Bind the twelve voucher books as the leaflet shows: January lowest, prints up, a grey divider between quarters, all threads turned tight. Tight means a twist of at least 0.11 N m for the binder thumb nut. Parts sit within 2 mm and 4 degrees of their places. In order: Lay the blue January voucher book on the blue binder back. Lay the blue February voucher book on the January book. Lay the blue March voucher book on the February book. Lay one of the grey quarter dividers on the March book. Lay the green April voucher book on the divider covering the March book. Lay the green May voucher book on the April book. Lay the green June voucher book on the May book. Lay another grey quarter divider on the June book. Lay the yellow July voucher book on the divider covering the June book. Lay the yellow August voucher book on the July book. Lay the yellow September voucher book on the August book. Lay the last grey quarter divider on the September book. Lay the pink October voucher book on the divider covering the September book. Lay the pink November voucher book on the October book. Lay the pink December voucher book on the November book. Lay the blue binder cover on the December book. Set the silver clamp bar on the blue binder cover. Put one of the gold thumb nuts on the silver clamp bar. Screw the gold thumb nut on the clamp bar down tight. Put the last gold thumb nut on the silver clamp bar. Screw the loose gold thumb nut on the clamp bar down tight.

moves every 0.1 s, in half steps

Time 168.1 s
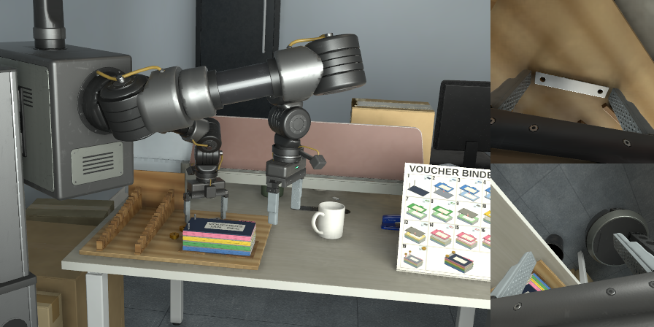C515 R528626601500600500453500412110e544534547 L475681735499600499591501542110e432588695

hold
hold
L498500499500500500478
hold
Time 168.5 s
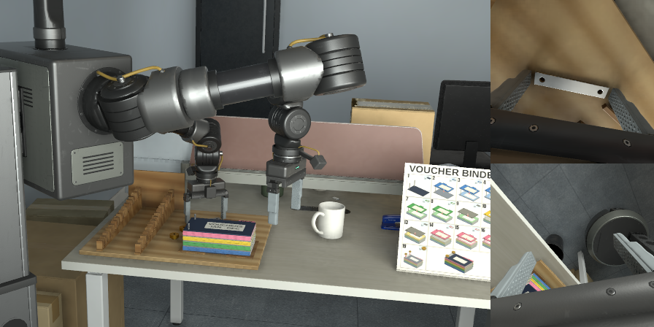C515 R528626601500600500453500412110e544534547 L475681735499600499591501542110e432588695

hold
hold
hold
hold
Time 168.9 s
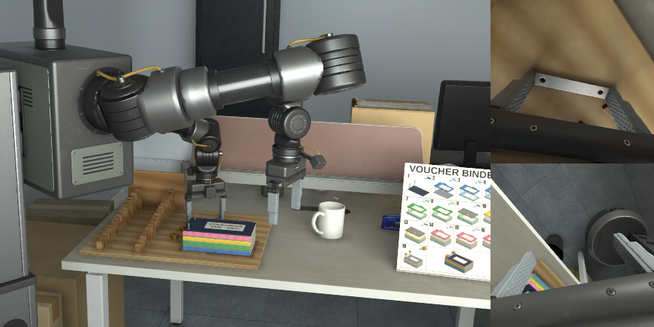C515 R528626601500600500453500412110e544534547 L475681735499600499591501542099e432588695

L500490500
L499470502e489464532
L499442497500498500500e470432566
L499410491500496500500
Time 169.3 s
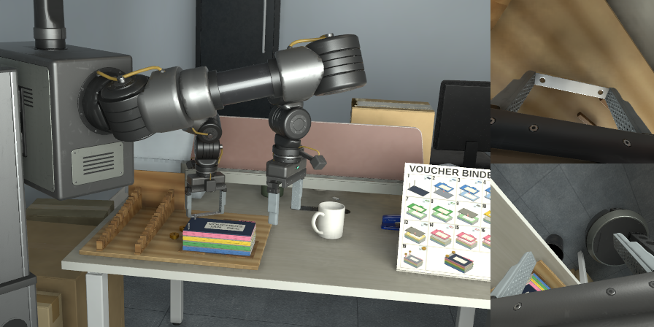C515 R528626601500600500453500412110e544534547 L475673735499600500590501543099e429581702

L497404471500484500500
L495416439498466499500
L492444410498448499500e455454546
L492466395500438500500e478458526
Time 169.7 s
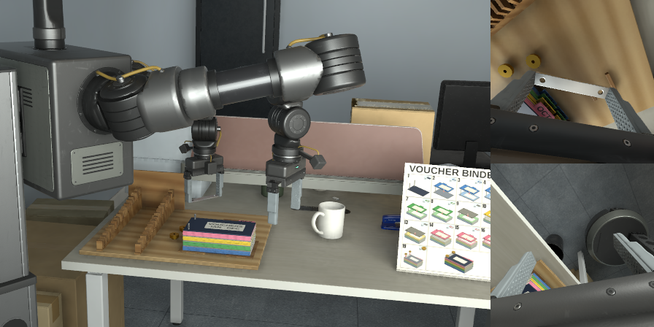C515 R528626601500600500453500412110e544534547 L475659725500600500579500561099e419568715

L487482386499434502500e494474510
L487488384497432501500e502482501
L487490384497432501500e515478491
L487492384497432501500e522474483
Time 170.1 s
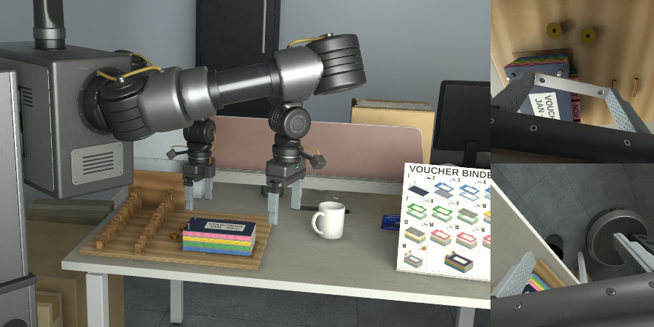C515 R528626601500600500453500412110e544534547 L472655699500600500538500593099e419562716

L491498403497444501500e526482480
L494512432497462501500
L496516464499478502500
L495514485
